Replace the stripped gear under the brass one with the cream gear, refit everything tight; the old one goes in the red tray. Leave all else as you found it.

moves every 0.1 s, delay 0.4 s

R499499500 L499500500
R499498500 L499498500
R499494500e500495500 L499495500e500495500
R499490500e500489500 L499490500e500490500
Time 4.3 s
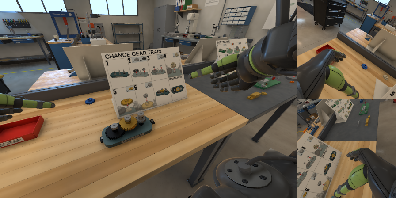C534 R543534326444558559582528550096t515488623i521606624m504606625r487607622l472604602e617528273 L424545307525557578596493474096t515512623i521394624m504394625r487393622l472396602e380537217 E465534

R499485500e500484500 L499485500e500485500
R499481501e500481501 L499481500e500481500
R499476501e499477500 L499476500e500477500
R499472500e499475499 L499472500e501475500
R499473500e499476499 L499474500e501476500
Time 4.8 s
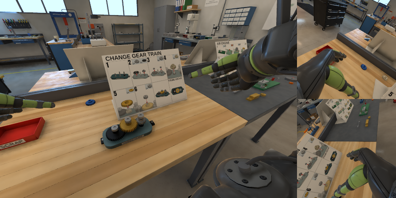C534 R543534326444558559582528550096t515488623i521606624m504606625r487607622l472604602e617529272 L424545307525557578596493474096t515512623i521394624m504394625r487393622l472396602e380538217 E465534

R499477500e499478500 L499477500e500478500
R499479500e500479500 L499480501e500479500
R499479500e500479500 L499479501e500479500
R499478500e500478500 L499478500e500479500
R499477500e500478500 L499477499e500478500
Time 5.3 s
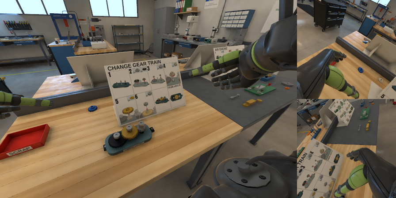C534 R543532326444558559582528550096t515488623i521606624m504606625r487607622l472604602e616528272 L424544307525557578596493474096t515512623i521394624m504394625r487393622l472396602e381537217 E465534

R499477500e500478500 L499478500e500478500
R499477500e500478500 L499478500e500478500
R499477500e500477500 L499477500e500478500
R499477499e500477500 L499477500e500478500
R499477499e500478501 L499478500e500478500
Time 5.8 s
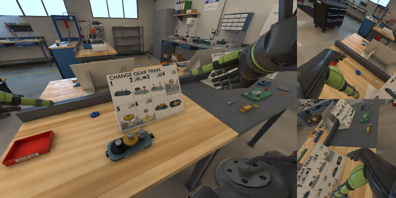C534 R543532326444558559582528550096t515488623i521606624m504606625r487607622l472604602e616528272 L424544307525557578596493474096t515512623i521394624m504394625r487393622l472396602e381537217 E465534

R499478500e500479501 L499479499e500478500
R499477500e500478500 L499478499e500478500
R499477500e500478500 L499477500e500478500
R499478499e500479500 L499478500e500478500
R499479499e500479500 L500479499e500479500
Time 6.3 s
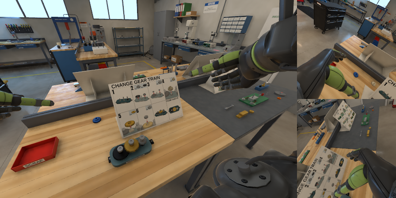C534 R543532326444558559582528550096t515488623i521606624m504606625r487607622l472604602e616528272 L424544307525557578596493474096t515512623i521394624m504394625r487393622l472396602e381537217 E465534

R499478499e500479500 L500478499e500479500
R500479500e500480500 L499479500e500479500
R500482500e501482501 L499483500e499481500
R499487499e501485502 L499487499e499485500
R499493499 L500493499e499492500
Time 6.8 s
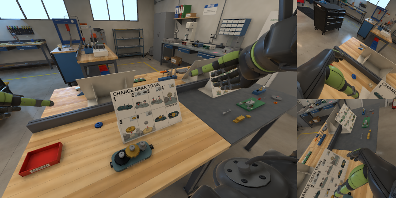C534 R543532326444558559582528550096t515488623i521606624m504606625r487607622l472604602e616529272 L424544307525557578596493474096t515512623i521394624m504394625r487393622l472396602e381538217 E465534

hold
hold
hold
hold
hold
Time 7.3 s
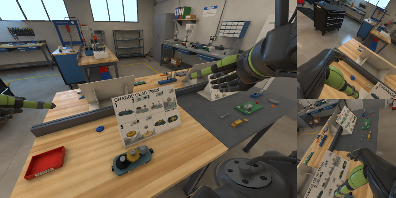C534 R543534326444558559582528550096t515488623i521606624m504606625r487607622l472604602e617529272 L424546307525557578596493474096t515512623i521394624m504394625r487393622l472396602e380538217 E465534

B497498497
B489491489
B477481477
B466472467
B460468461
B459467460
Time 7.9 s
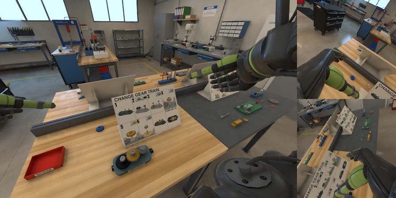C534 R543534326444558559582528550096t515488623i521606624m504606625r487607622l472604602e617529272 L424546307525557578596493474096t515512623i521394624m504394625r487393622l472396602e381538217 E465534

B463470464
B472478473
B486489485
hold
hold
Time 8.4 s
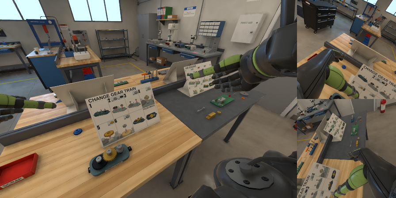C534 R544534325444558559582528550096t515488623i521606624m504606625r487607622l472604602e621530269 L425545307525557578596493474096t515512623i521394624m504394625r487393622l472396602e383537218 E465534

hold
hold
hold
hold
hold
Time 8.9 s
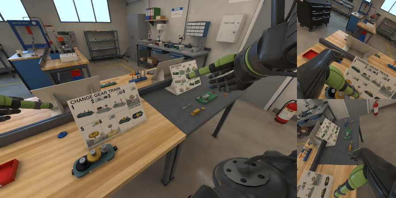C534 R542534326444558559582527550096t515488623i521606624m504606625r487607622l472604602e616527273 L423546307525557578596492474096t515512623i521394624m504394625r487393622l472396602e380539216 E465534

hold
hold
hold
E510505
E534517
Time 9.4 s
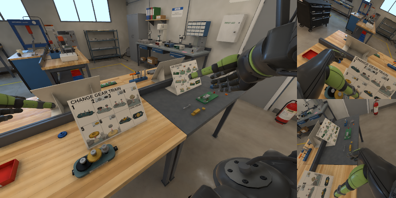C534 R543534326444558559582528550096t515488623i521606624m504606625r487607622l472604602e616529273 L424545307525557578596493474096t515512623i521394624m504394625r487393622l472396602e380538217 E465534

L501499499 E567534
E599550
E620561
E626564
E615559
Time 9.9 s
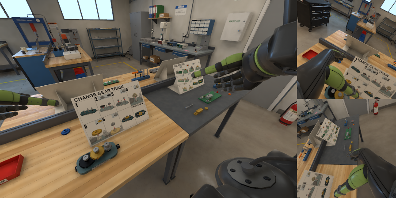C535 R547533324447558562584528547096t515488623i521606624m504606625r487607622l472604602e619528268 L428545311529557577595493470096t515512623i521394624m504394625r487393622l472396602e380537222 E467535

E590546
E554528
hold
hold
hold
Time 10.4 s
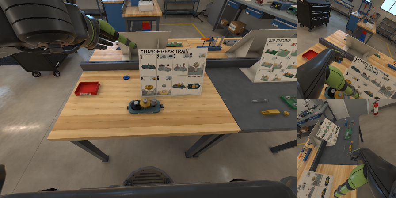C553 R593527286489558581596528493096t515488623i521606624m504606625r487607622l472604602e622522200 L487539341566557548563493422096t515512623i521394624m504394625r487393622l472396602e398531294 E501552

hold
hold
hold
hold
R498500501500499501500
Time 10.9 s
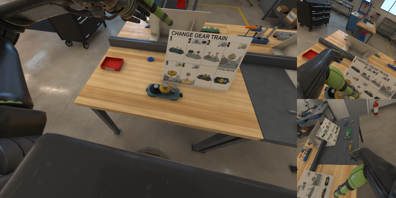C558 R602525270505558581593528475096t515488623i521606624m504606625r487607622l472604602e614520179 L508537343574557535547493412096t515512623i521394624m504394625r487393622l472396602e412529313 E512558

R496503505501498503500
R493507510501496506500
R489510515501495510500e506500507
R484514519501493514500e507500509
R479516522502492518500e510503512
R474519524502491522500e513506515
R470520524502491526500e514508517
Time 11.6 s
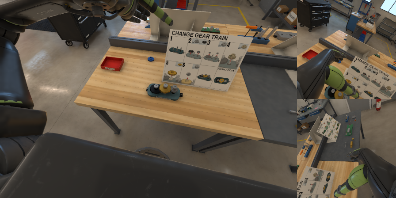C558 R600527273497557582592534479096t515488623i521606624m504606625r487607622l472604602e616520181 L508537343574557535547493412096t515512623i521394624m504394625r487393622l472396602e412529313 E512558

R465520524501492530500e515508520
R461519524500493535500e516511522
R458517523498495539500e517513524
R456512521497497543500e517517525
R456508519495499547500e516521525
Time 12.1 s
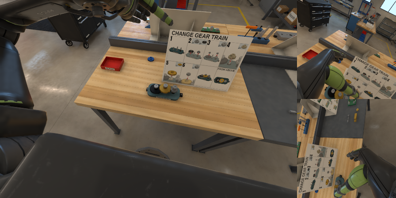C558 R588536284468549581576564492096t515488623i521606624m504606625r487607622l472604602e621522188 L508537343574557535547493412096t515512623i521394624m504394625r487393622l472396602e412529313 E512558

R459504518492502551500e515525525
R465499519488505553500e514526525
R472495521485507555500e512529526
R480494523483510555500
R490494526480513555500
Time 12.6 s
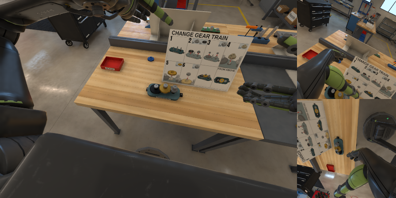C558 R562543296437511577504599489096t515488623i521606624m504606625r487607622l472604602e629529200 L508537343574558535547493412096t515512623i521394624m504394625r487393622l472396602e412529313 E512558

R500496529478515555500
R510499531478516553500
R518504532478518551500
R525510532479519549500
R530515530480520546500
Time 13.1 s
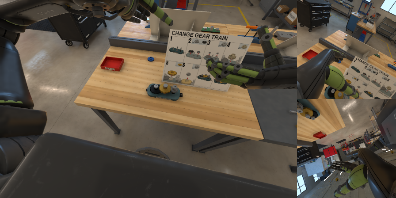C558 R553540309459482590417547472096t515488623i521606624m504606625r487607622l472604602e635545213 L508537343574558535547493412096t515512623i521394624m504394625r487393622l472396602e412529313 E512558

R533520528480521543500e496533509
R534525524481521539500
R533530519482521536500
R530535514482520533500
R526538510483519530500
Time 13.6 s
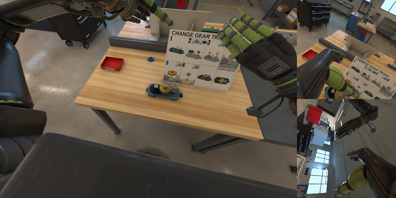C558 R567547327502506600411455505096t515488623i521606624m504606625r487607622l472604602e635564220 L508537343574558535547493412096t515512623i521394624m504394625r487393622l472396602e412529313 E512558

R523540505483519528500
R518540501483517525500
R513539498484515521500
R509538496485514518500
R505535493486513516500e492514506
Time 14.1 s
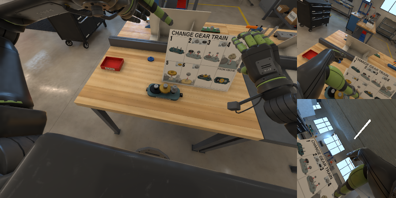C558 R584567336521548585462423552096t515488623i521606624m504606625r487607622l472604602e631579224 L508537343574557535547493412096t515512623i521394624m504394625r487393622l472396602e412529313 E512558

R503530492487511514500
R501525492489509511500
R499521493491507509500
R499516493493506507500
R499510495495504504500
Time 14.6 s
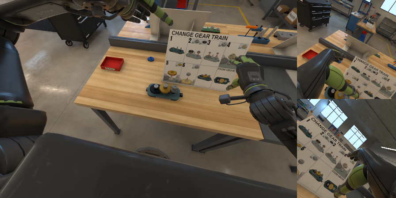C558 R590590333518577562506437577096t515488623i521606624m504606625r487607622l472604602e626589226 L508537343574557535547493412096t515512623i521394624m504394625r487393622l472396602e412529313 E512558

R499505497497502502500
R499501498
hold
hold
hold
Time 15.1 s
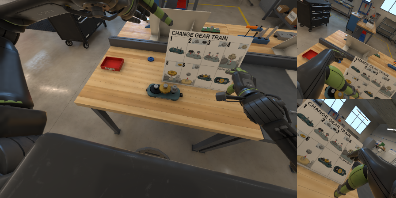C558 R589600329513586549522450584096t515488623i521606624m504606625r487607622l472604602e623593228 L508537343574557535547493412096t515512623i521394624m504394625r487393622l472396602e412529313 E512558

hold
hold
R499497499
R499497498
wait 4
L501501498499501499500
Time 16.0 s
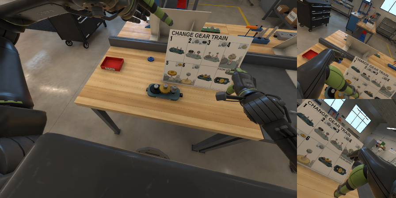C558 R589600329513587548523450584096t515488623i521606624m504606625r487607622l472604602e623593228 L508537343574557535547493412096t515512623i521394624m504394625r487393622l472396602e412529313 E512558

L504504496496502498500
L507508493493503498500e501501501
L510512490490504497500e502500501
L513514487487505495500e502503502
L516517484484506493500e502504502
L518518480481507492500e503504502
L520517476477507491500e503504503
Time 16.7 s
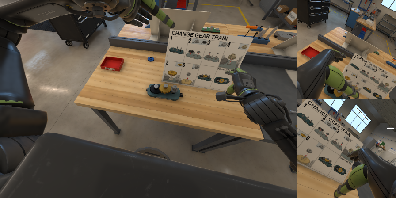C558 R589599329513587548523450584096t515488623i521606624m504606625r487607622l472604602e623593228 L510539342576558530545487412096t515512623i521394624m504394625r487393622l472396602e412529313 E512558

L521516472473506490500e504506504
L522514470470505489500e504506504
L522510468468504487500e504506503
L522505467465502486500e504508504
L522499468461500485500e505508504
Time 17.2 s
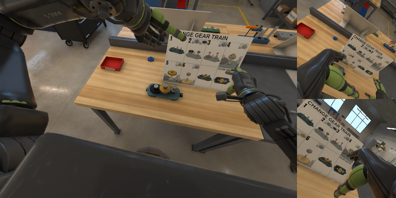C558 R589599329513587548523450584096t515488623i521606624m504606625r487607622l472604602e623593228 L518547333584553507533458415096t515512623i521394624m504394625r487393622l472396602e414531314 E512558

L522492471458498485500e505508504
L522487476455496485500e505508504
L521482484454493485500e505509504
L520478493452490485500e506510504
L518477503450488487500e507514505
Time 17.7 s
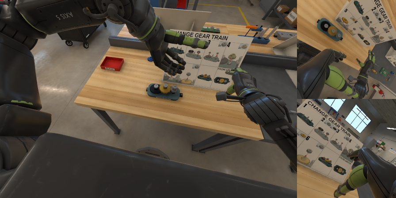C558 R589599329513587548523450584096t515488623i521606624m504606625r487607622l472604602e623593228 L533551314595521475510408461096t515512623i521394624m504394625r487393622l472396602e416534317 E512558

L517478515448486488500e505512504
L515482526448483489500e507513504
L513490537448481492500e506514504
L510498543447480493500e508513504
L507510549447478495500
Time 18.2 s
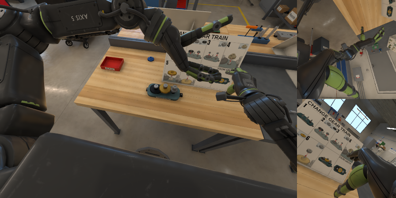C558 R589599329513587548523450584096t515488623i521606624m504606625r487607622l472604602e623593228 L544542308597480489485408536096t515512623i521394624m504394625r487393622l472396602e419539319 E512558

L503521551449476497500
L499533549450476499500
Re501500501 L495541545452476501500e506512502
L491549540454476502500
L488554532456476504500
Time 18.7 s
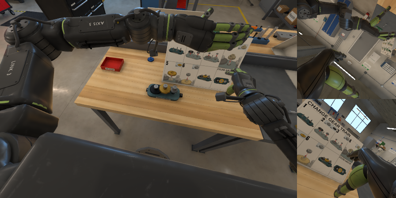C558 R589600329513587548523450584096t515488623i521606624m504606625r487607622l472604602e623594227 L551538332584485552446488584096t515512623i521394624m504394625r487393622l472396602e423545321 E512558

L485557524459477506500
L482558516462478507500e504510501
L480557508464479508500
L480553500467481508500
L480548494470482508500
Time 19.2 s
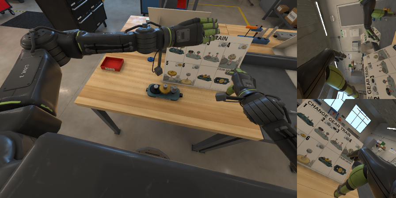C558 R589600329513587548523450584096t515488623i521606624m504606625r487607622l472604602e623593227 L547564356553546571417544534096t515512623i521394624m504394625r487393622l472396602e426551322 E512558

L480543490473484509500
L481537488476486509500
L483532487479488508500
L486525487483490507500
L488519488487492506500
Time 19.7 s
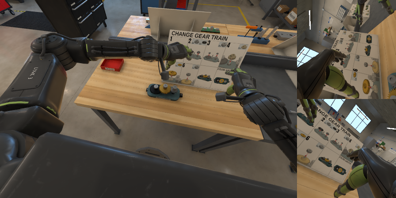C558 R589600329513587548523450584096t515488623i521606624m504606625r487607622l472604602e623593227 L537593359524587544410537477096t515512623i521394624m504394625r487393622l472396602e428555322 E512558

L490514490490494504500
L492509492493496503500
L495504495496498502500
L498501498
hold
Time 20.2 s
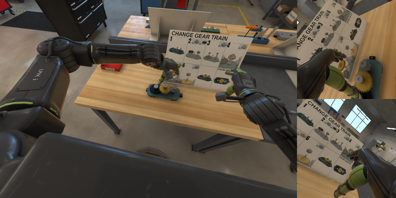C558 R589600329513587548523450584096t515488623i521606624m504606625r487607622l472604602e623593227 L528613350503600507417507445096t515512623i521394624m504394625r487393622l472396602e430558323 E512558

L499499499500500500500
L499499499
hold
hold
L499498499
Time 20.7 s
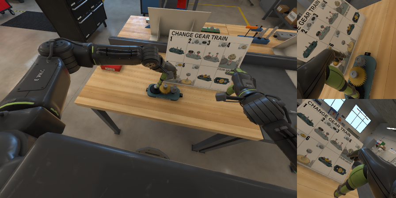C558 R589600329513587548523450584096t515488623i521606624m504606625r487607622l472604602e623593227 L526616348500600500419500442096t515512623i521394624m504394625r487393622l472396602e430558322 E512558

L498498499
L498498499
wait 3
Ri501500500r500492501l500499501
Ri502500500m501500500r500462496l502480507
Ri502500500m502500500r502437471l505448498
Rr502447450l507438471
Rr502475452l505460452
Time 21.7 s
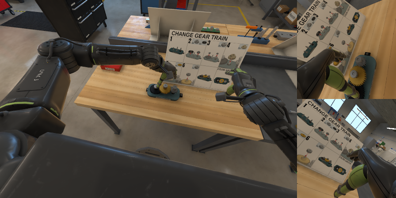C558 R589600329513587548523450584096t515488623i521606624m504606625r487607622l472604602e623593227 L525616348500600500419500442096t515512623i521394624m504394625r487393622l472396602e430558322 E512558

Rr501496474l502487463
Rl500500483
Rr500500498
Rr500500498l500501497 Lt500489501i500511501m500512500r500512500l500509505
hold
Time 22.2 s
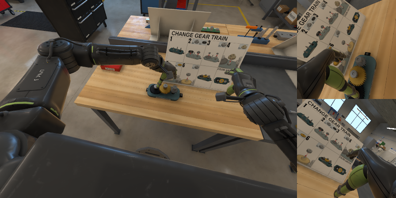C558 R589600329513587548523450584096t515488623i523606624m506606625r490540571l479538569e623593227 L525616348500600500419500442096t515512623i521394624m504394625r487393622l472396602e430558322 E512558

Lt500486501i500513500m500512500r500511500l501509504
Rl501500500 Lt500488500i500511500m500512500r500512500l501509503
L499505499t500488500i500512500m500512500r500512500l500508502
L499515498t500488500i500512500m500512500r500512500l500516501
L498521498t500489500i500512500m500512500r500512500l500513501
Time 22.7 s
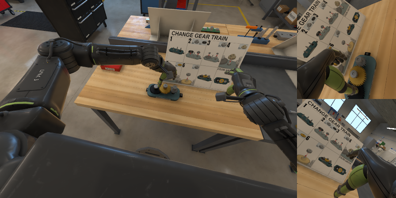C558 R589600329513587548523450584096t515488623i523606624m506606625r490540566l478539560e623593227 L525616348500600500419500442085t515503624i521404626m504403625r488403622l472402606e430558322 E512558

L498519499t500491500i500505500m500505500r500505500l500505500
L499513499t500498500i500505500m500505500r500505500l500503500
L499505499t500498500m500503500r500503500
Lt500497499m500502499
Lt501483497i500509499m500505499
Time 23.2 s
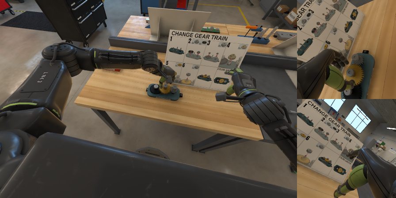C558 R589600329513587548523450584096t515488623i523606624m506606625r490540566l479539560e623593227 L525622348500600500419500442045t515484625i521424625m504423625r488422622l472422609e430561322 E512558

Lt500495500i500503500m500502500
L499499500t500501501i500500501r500502500l500502500
Lt499506501i500497500
L500500500t500498500i500506500m500504500r500505500l500505500
Lr500505500l500505500
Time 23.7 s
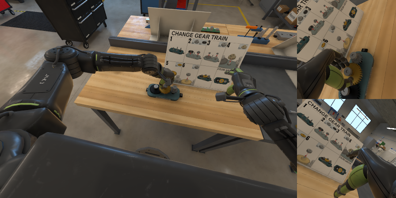C558 R589600329513587548523450584096t515488623i523606624m506606625r490540566l479539560e623593227 L525625348500600500419500442028t516473623i521431625m504428625r488426622l472424609e430564322 E512558

L499499500t500496500i500505500m500505500r500505500l500505500
L499499500500499500500t500497500i500506500m500505500r500505500l500505500
L499498500500498500500t500502500i500501500r500505500l500505500
L500499500m500505500r500505500l500505500
L500499500500498500500m500505500r500505500l500505500
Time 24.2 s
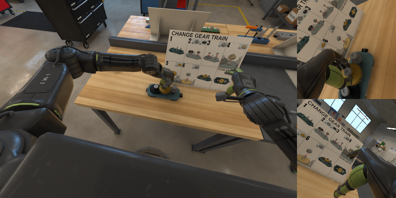C558 R589600329513587548523450584096t515488623i523606624m506606625r490540566l479539560e623593227 L525625348500600500419500442025t515474624i521435626m504432625r488431622l472430609e431564322 E512558

L500499501500496499500m500505500r500505500l500505500
L501498500500496499500m500505500r500506500l500505500
Lm500505500r500506500l500505500
Lt500498500i500501500m499500500r500503500
L499499499t502478494i500511496m500504497l501501500
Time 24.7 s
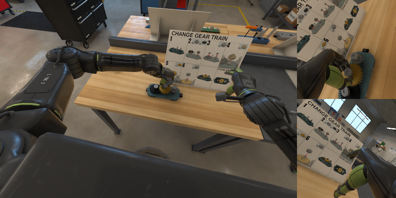C558 R589600329513587548523450584096t515488623i523606624m506606625r490540566l479539560e623593227 L526625348500600500421500439023t515476624i521436626m504439625r488439622l472438609e431564322 E512558

Lt504461485i499520492m501509495
Lt507450473i499525488m501514493
L500499500500499500500t507449470i498527487m501516492
L500498500500497500500
L500498501500494500500
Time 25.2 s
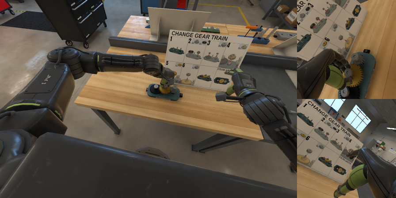C558 R589600329513587548523450584096t515488623i523606624m506606625r490540566l479539560e623593227 L526625349500600500422500437018t515474624i521440625m504442625r488445622l472443609e432565322 E512558

L501499501501493500500i497528486
L502498500501493500500
L501498500500493500500
L501499501500493500500e506498502
L501499501500493500500
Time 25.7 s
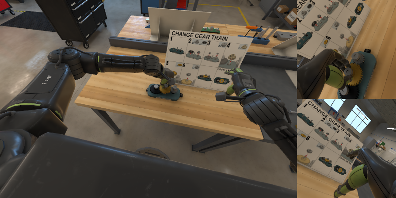C558 R589600329513587548523450584096t515488623i523606624m506606625r490540566l479539560e624593228 L526625349500600499426500432015t516471623i523439625m503442625r488445622l473443609e432565322 E512558

L501498501500493500500
L501498501500493500500
L501499501500493500500
L501499501501493500500
L501498501501493500500
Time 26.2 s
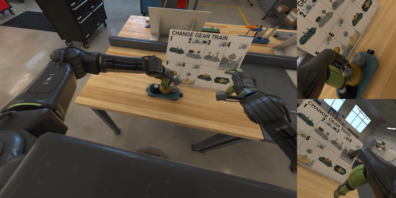C558 R589599329513587548523450584096t515488623i523606624m506606625r490540566l479539560e624593228 L526625349500600500434500424015t513471623i523440625m503442625r488445622l473443609e434565323 E512558

L501498501500492500500t513451471m502517491
L500499501500492500500
L501499501500493499500
L501498500500493499500t515451470i496526486m497519490
L502498500500493500500
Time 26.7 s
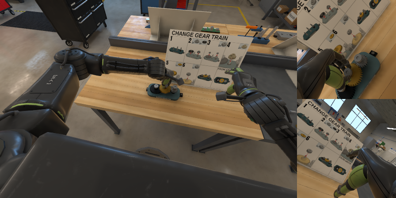C558 R589599329513587548523450584096t515488623i523606624m506606625r490540566l479539560e624593228 L526625349500600500446500416015t510471623i523441625m504441625r488445622l473443609e436566323 E512558

L503499499500493500500
L503498499500493500500
L502498499500493500500t516450469
L502499499500493499500
L502498499500493499500t518450469m495520489
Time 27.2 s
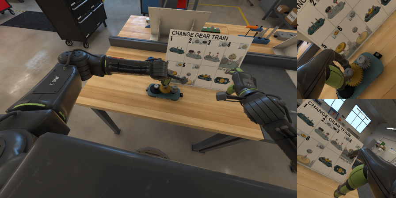C558 R589599329513587548523450584096t515488623i523606624m506606625r490540566l479539560e624593228 L526625349500600500457500410016t511472623i522441625m510441625r488445622l473443609e438567323 E512558

hold
hold
Lt521450469
hold
L502498500500499500500
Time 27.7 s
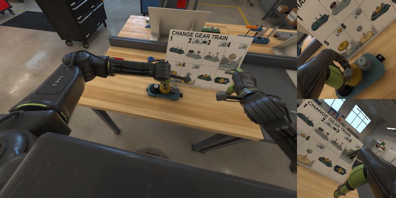C558 R589599329513587548523450584096t515488623i523606624m506606625r490540566l479539560e624593228 L526625349500600500469500405016t509471623i522441624m509440625r488445622l473443609e441568323 E512558

L502498500500497500500
L502498499500494500500
L502499499500493500500
L502499500500493500500t521450468m497521488
L502498500500493499500
L502498500500493499500e508498501
Li498528485m501514493
Lm501512494
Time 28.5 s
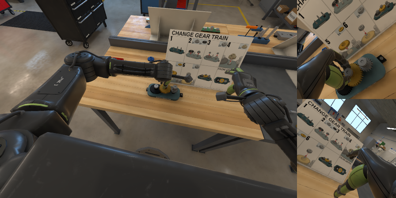C558 R589599329513587548523450584096t515488623i523606624m506606625r490540566l479539560e624593228 L526625349500600500474500403016t509472623i522441624m508441625r488445622l473443609e442569323 E512558

hold
Lm500514492
L503498500500498500500m501512493
L503498500500496500500
L504498500501494499500
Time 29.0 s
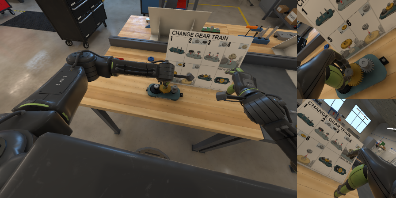C558 R590599329513587548523450584096t515488623i523606624m506606625r490540566l479539560e624593228 L525625349500600500482500402015t511471623i522440625m505444624r488445622l473443609e444568323 E512558

L504498500501493499500t516450468m501510495
L506498501500494499500t504451470i499528486m501509495
L507498501500494499500
L507498501500494499500
hold
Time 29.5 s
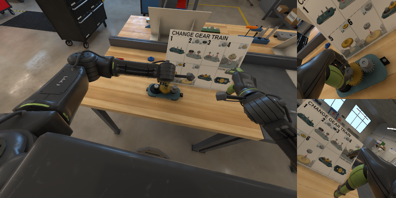C558 R590599329513587548523450584096t515488623i523606624m506606625r490540566l479539560e624593228 L525625349499600500487500401014t519472623i520438625m503447622r488445622l473443609e445569323 E512558

Lt510452471i497529486m502512494
hold
Lt514453471m503514493
L504498502501499499500
L504498502501497499500t515452470m503513493
